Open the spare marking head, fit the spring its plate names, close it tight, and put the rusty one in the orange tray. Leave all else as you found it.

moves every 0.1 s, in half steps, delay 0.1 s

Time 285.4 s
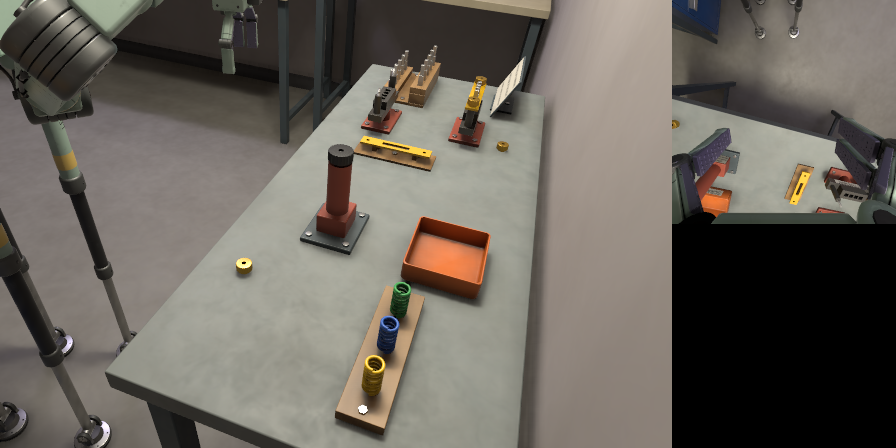C539 R459584473500600500508500600120e420555398

hold
R500494500
R500482500e500482500
R500470500e500466500
R500466500e500464498
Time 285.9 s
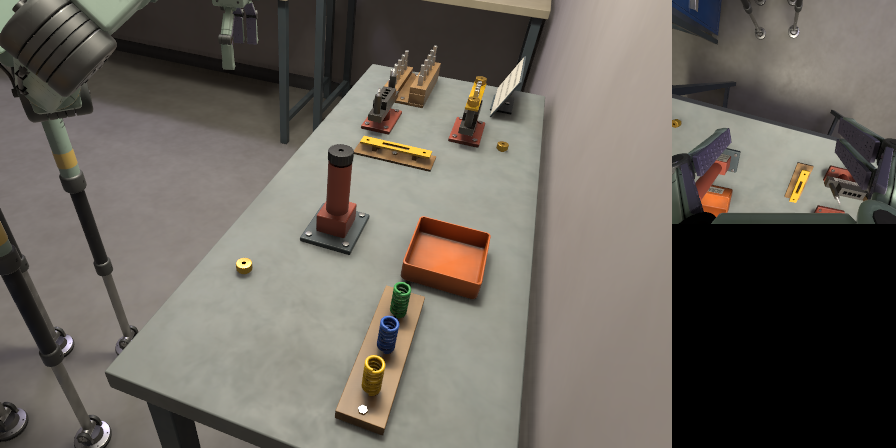C539 R459581473500600500508500600120e420554398

R500478500e500476498
R500492500
hold
hold
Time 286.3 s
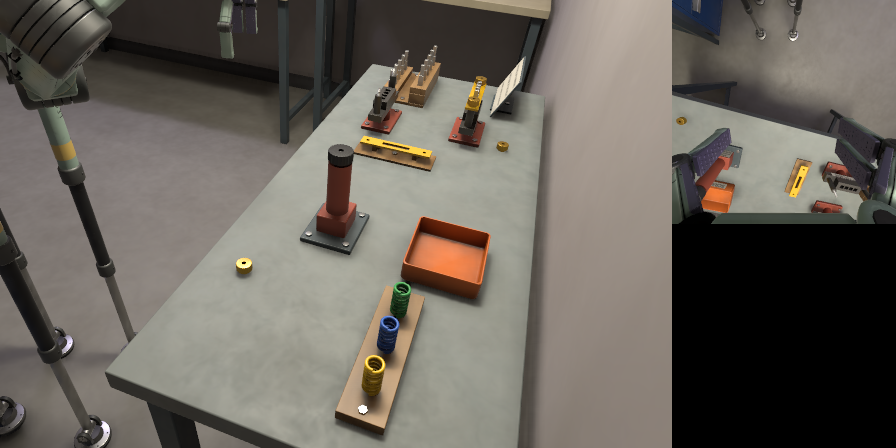C539 R459577473500600500508500600120e420548398

hold
hold
B503499498
B512493488
B526486475
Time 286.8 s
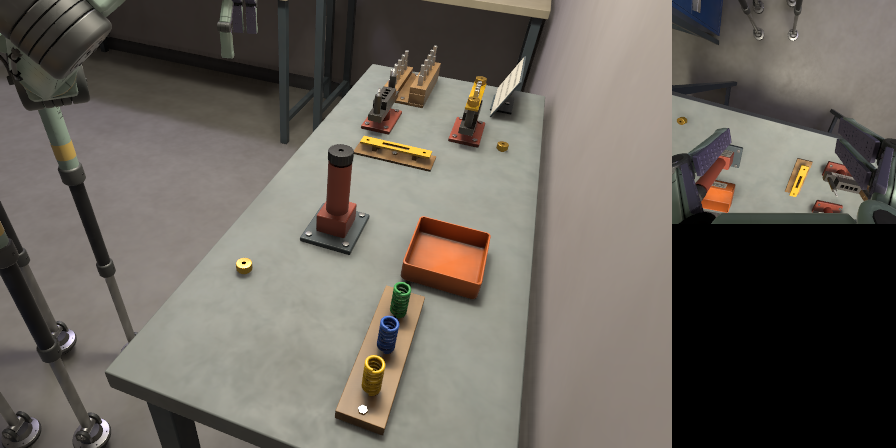C539 R459577472500600500508500600120e420548398

B537479464
B541476460
B537479465
B527486475
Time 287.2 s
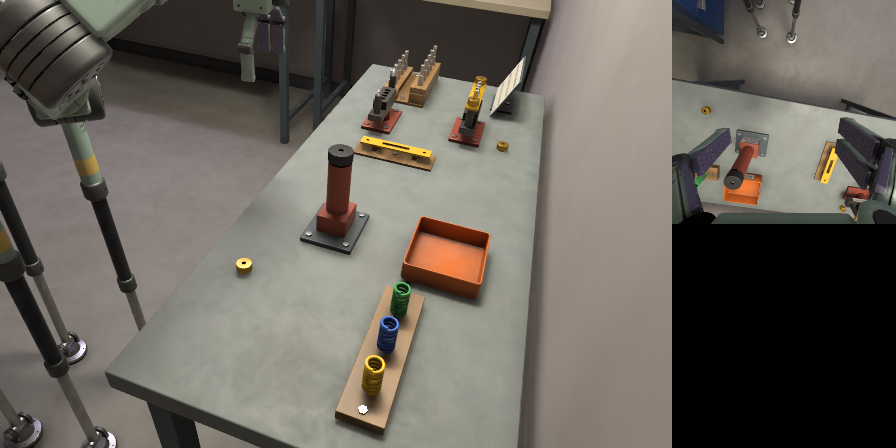C539 R474578447500600500519500598120e426548380

hold
hold
hold
hold
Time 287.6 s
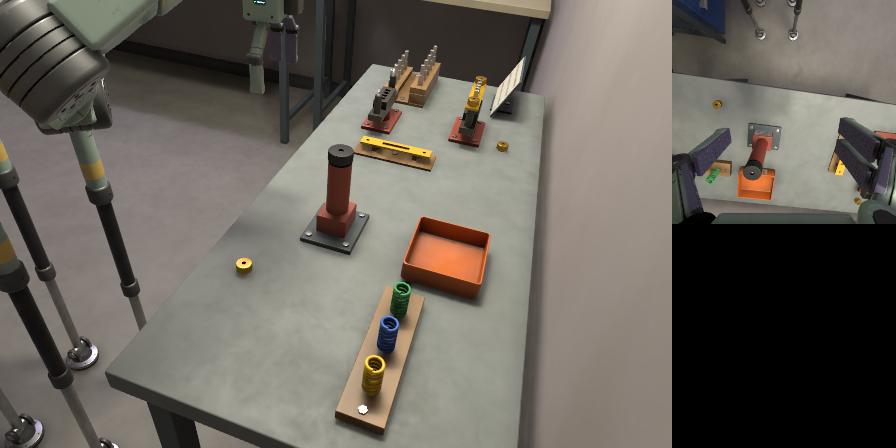C539 R477577440500600500522500598120e429548371

hold
hold
R500500500500506500460
R509504493500538500460
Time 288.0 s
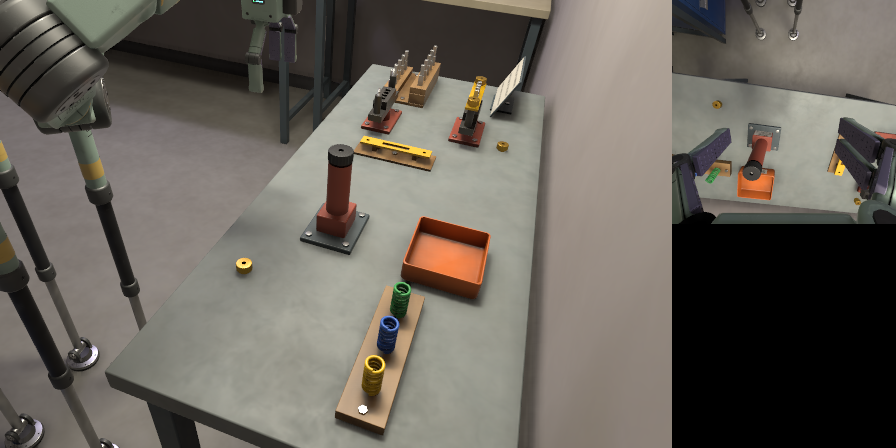C539 R477577440500600500522500598120e428548371

R519506484500574500460e480480504
R522506480500594500460e488490501
R524506480500600500460e498500500
R526508480500602500461e506508498
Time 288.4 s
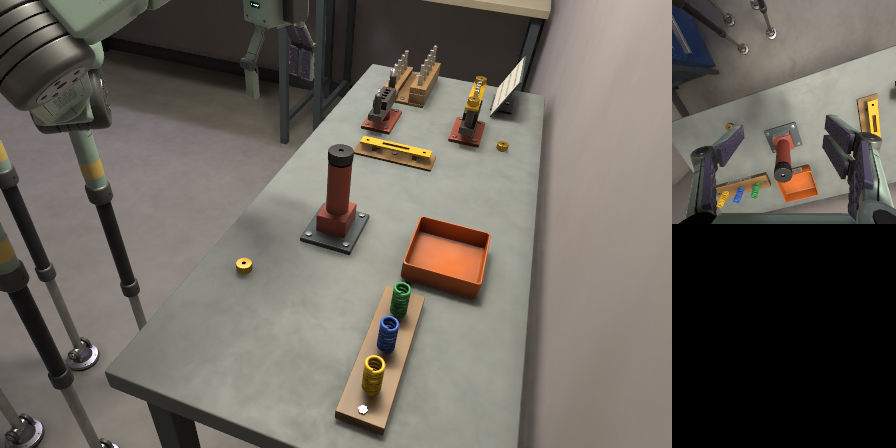C539 R481579437500600500570500571092e426545372

R527508482500602500500e502502500
R526508480500604498500e500500500
R524506480500602498500e506508498
R524506480500602500500e504504500
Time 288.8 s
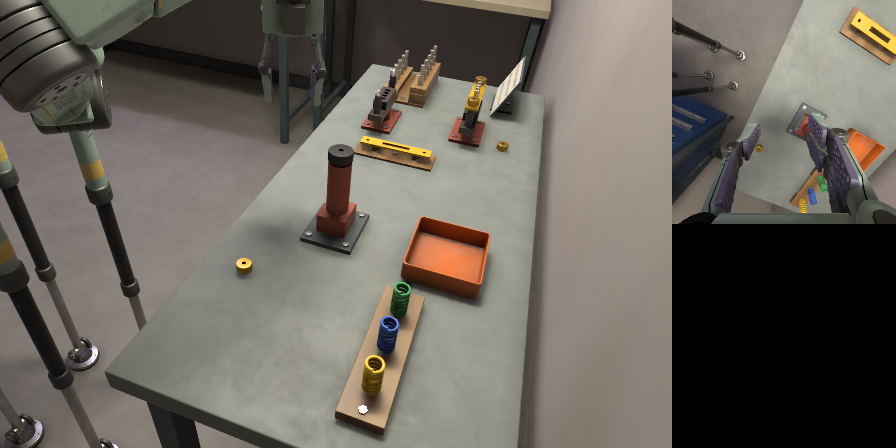C539 R487580433500600500600500503058e426546372

R526508480500602500500e504502502
R524508480500604500500e510510497
R524508480500604500500e508506499
R526508480500604500500e506504501
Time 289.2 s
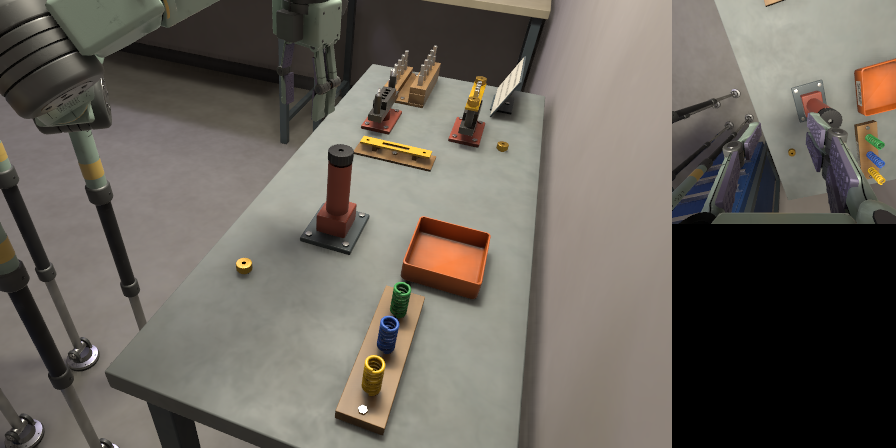C539 R492582428500600500574501433058e427547371

R526508480498604500500e500496504
R524508480498602500500e504498502
R524506480500602498500e508506499
R526508480500604498500e506506499
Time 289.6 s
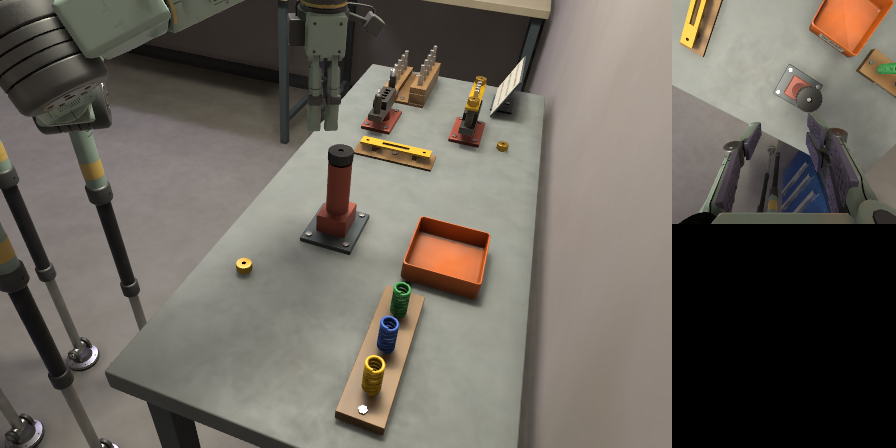C539 R498583424499600500507500400058e428547372

R526508480500602500500e510510499
R525508482500602500500e506500503
R524508480500602500500e510506501
R523506482498596498500e506502501
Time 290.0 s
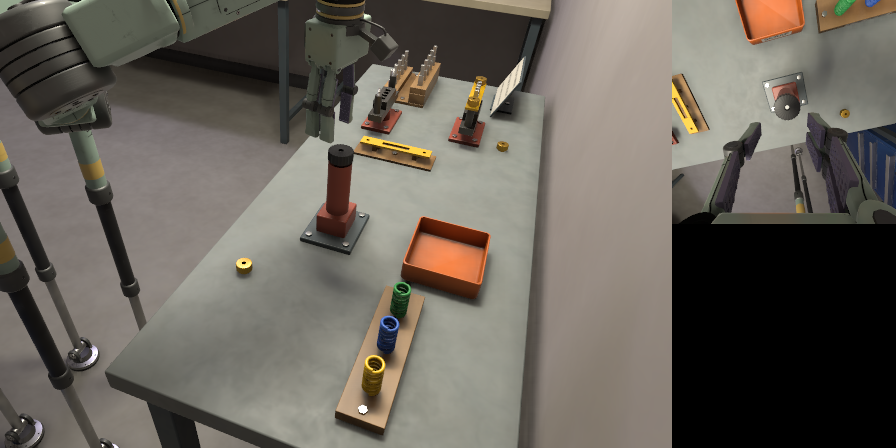C539 R503585420500600500436500423058e430549372

R521506484500584500500e506500503
R513504491500552500500e504500502
Re502502500
hold
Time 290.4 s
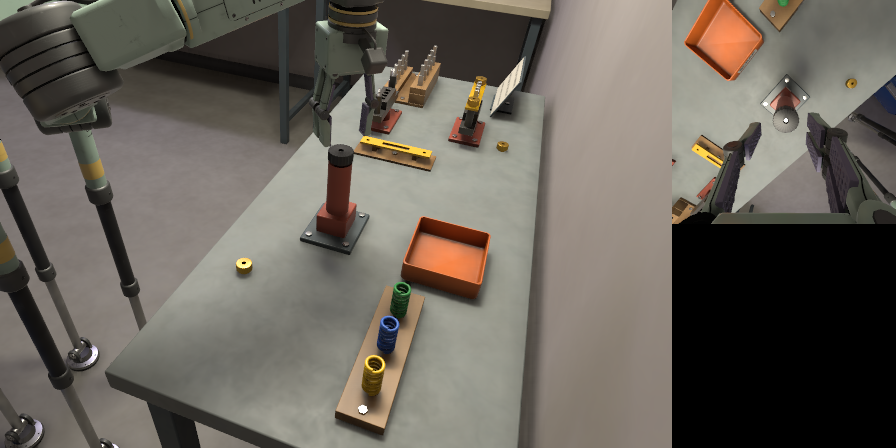C539 R507586417500600500407500463058e432549372

hold
R500500500500500500500
hold
R500506498
R498516496
R498524494
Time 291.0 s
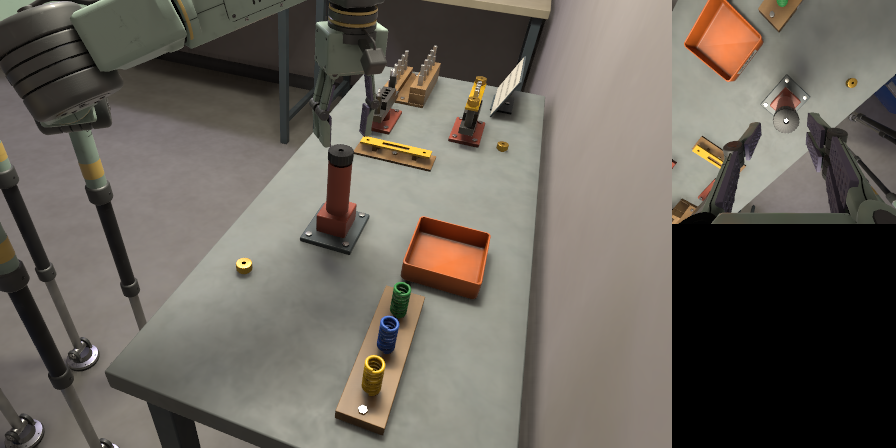C539 R507587417500600500407500463058e432549372

R498530494
R498530496
R498526498
R500518500
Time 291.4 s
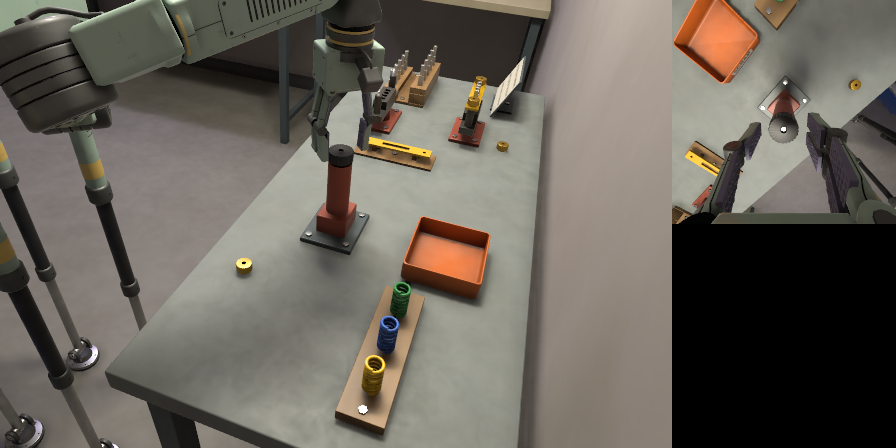C539 R506593416500600500407500463058e431552370

R500508500
hold
R500500500500500500460
R500500500500500500460
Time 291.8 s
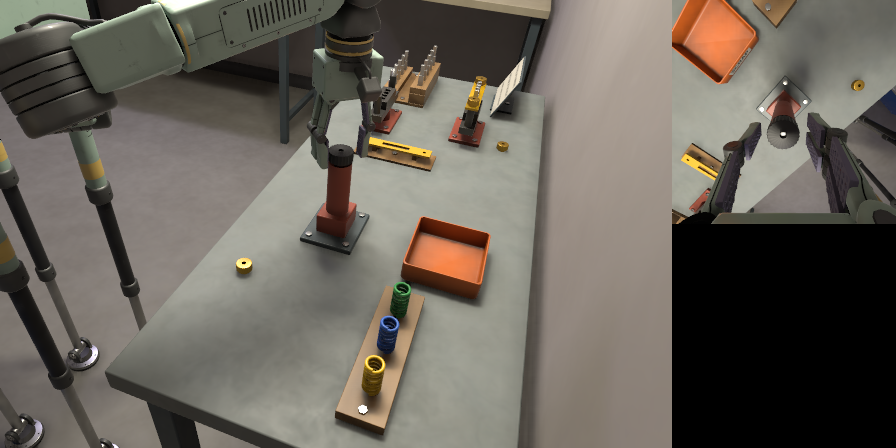C539 R506595416500600500407500463058e431553370

R500500500500500500460
R500500500500500500460
R500500500500500500460
R498500500498500500461
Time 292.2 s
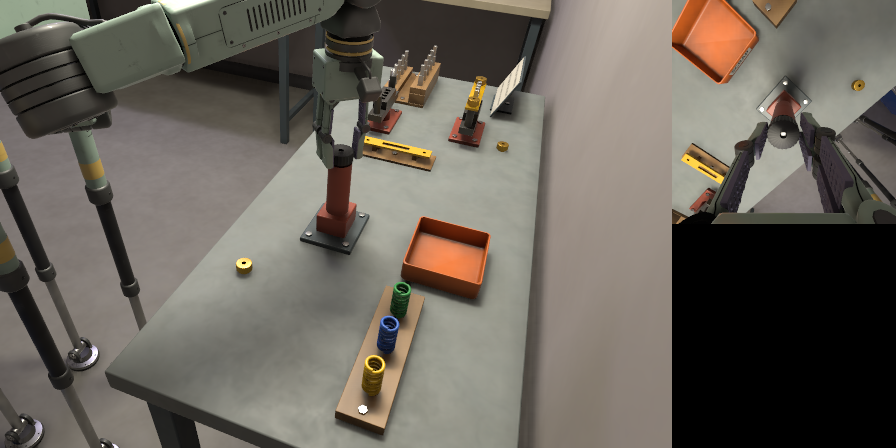C539 R506595416500600500407500463039e431553370

hold
R498500498500500500500
hold
hold
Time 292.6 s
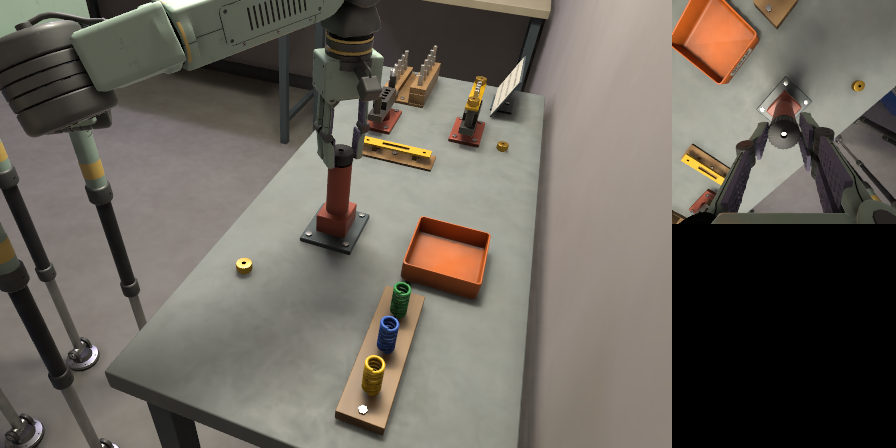C539 R506595416500600500407500463038e431553370

R498500498500450500500
R498500500500400500500
R498500498500378500500
R498500498500378500500
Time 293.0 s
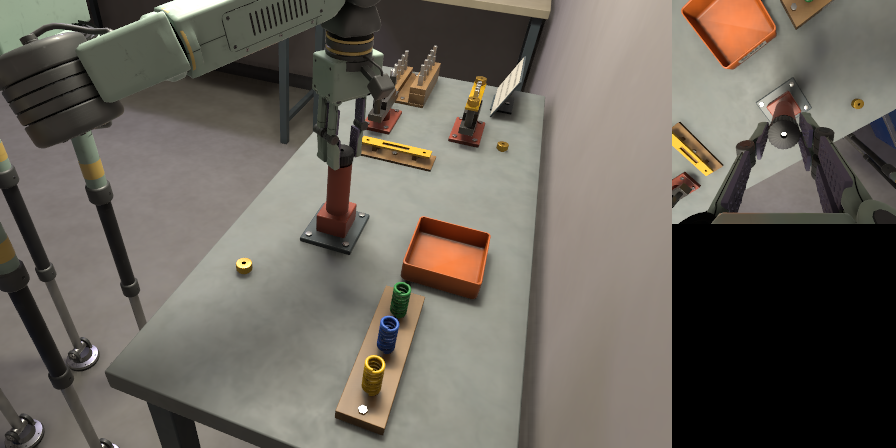C539 R506595416500600500426500433038e432556369

R496500498500378500500e508518495
R496500496500376500500e502508498
R496500496500378500500e496500498
R496500494500374502500e500504498
